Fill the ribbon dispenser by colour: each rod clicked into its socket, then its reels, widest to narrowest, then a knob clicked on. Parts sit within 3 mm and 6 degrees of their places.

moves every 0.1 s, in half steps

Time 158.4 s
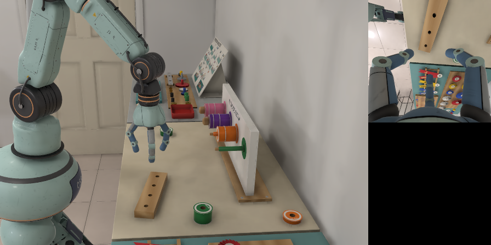C523 R478635517500600500594500465074t500455646i539522647m461523647e415520545

B516500500
B532501500
B545502500
B551502500
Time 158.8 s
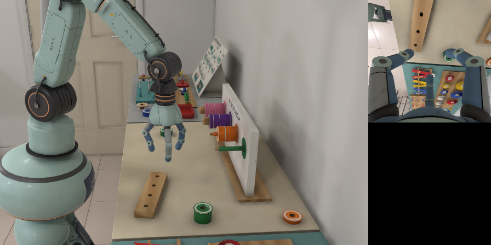C523 R493635518501600500594499465074t500455646i539522647m461523647e427520547

B548502500
B538501500
B522501500
hold
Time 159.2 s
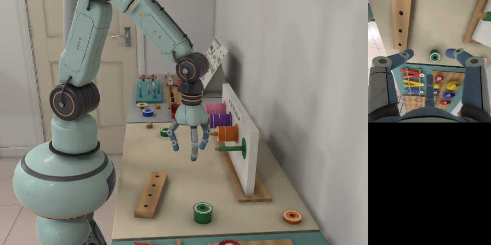C523 R508635520500600500594500465074t500455646i539522647m461523647e444520548

hold
hold
hold
hold
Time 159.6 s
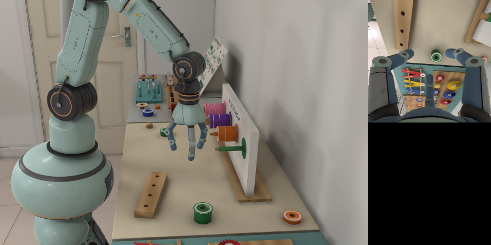C523 R507635520500600500594500465074t500455646i539522647m461523647e443520549

hold
hold
hold
hold
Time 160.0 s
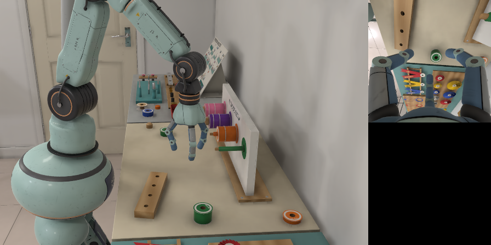C523 R507635520500600500594500465074t500455646i539522647m461523647e443520549

hold
R506492498
R517484494
R547490481501504502500
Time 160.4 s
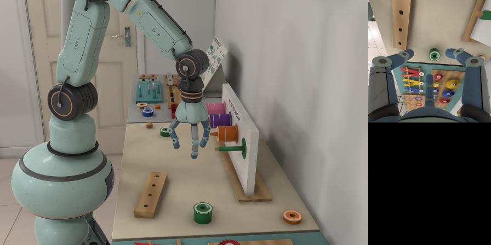C523 R510632519500600500593500464074t500455646i539522647m461523647e444520548

R576504470505506504500
R595516463506506506500
R598524461505508504500
R597530462504508502500
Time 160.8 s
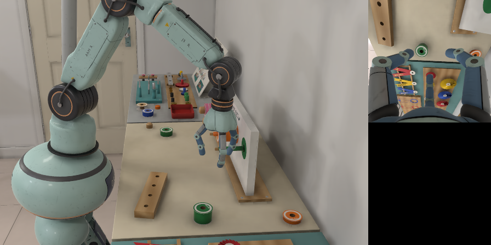C523 R530636511496600504591505459074t500455646i539522647m461523647e461529541

R597534462504506502500
R597536462501506502500
R599538465500506500500
R599538469501504497500
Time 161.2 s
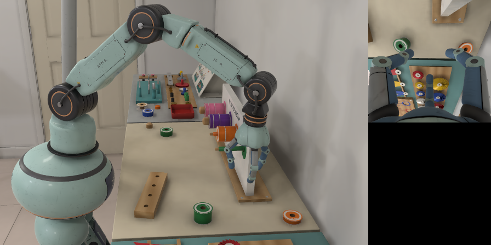C523 R551644504494600506589508455074t500455646i539522647m461523647e479546532

R598540475498502494500
R599542484495500492500
R599546491494498490500
R594552499494498487500
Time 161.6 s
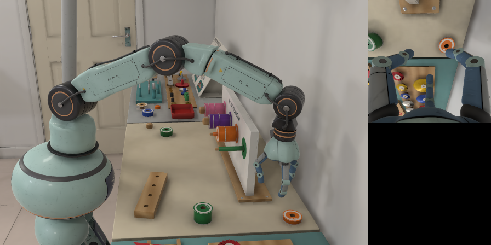C523 R572653501499600503590502455074t500455646i539522647m461523647e493566528

R585554507494496487500
R563552509495496489500
R540548507496498491500
R519536504
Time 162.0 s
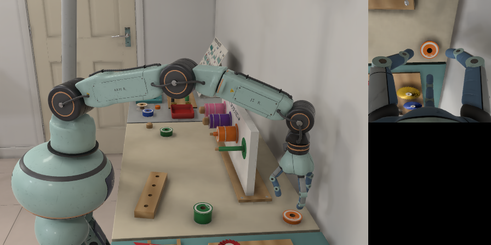C523 R585664503505600501590495457074t500455646i539522647m461523647e500583529

R507524500
R502512499
hold
hold
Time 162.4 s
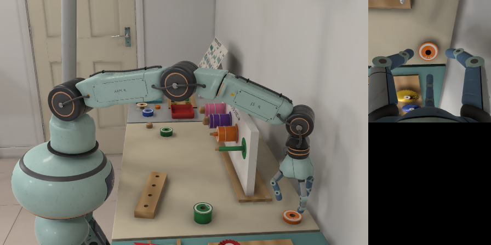C523 R585667503506600501590495457074t500455646i539522647m461523647e501585529

hold
hold
R500518500
R500536500
R501550502
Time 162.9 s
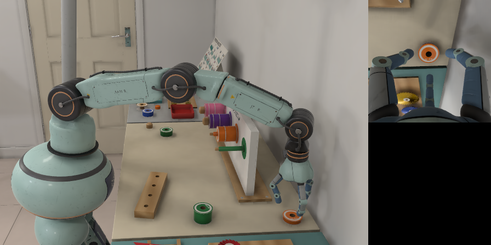C523 R585670503506600501590495457074t500455646i539522647m461523647e501587529

R501552502
R500544500
R500528500
R500512500
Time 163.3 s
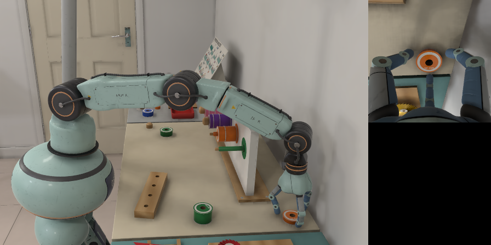C523 R585679503506600501590495457074t500455646i539522647m461523647e502592528

hold
hold
Rt500505500i495498500m504497500
hold
Rt500505500i495498500m504497500
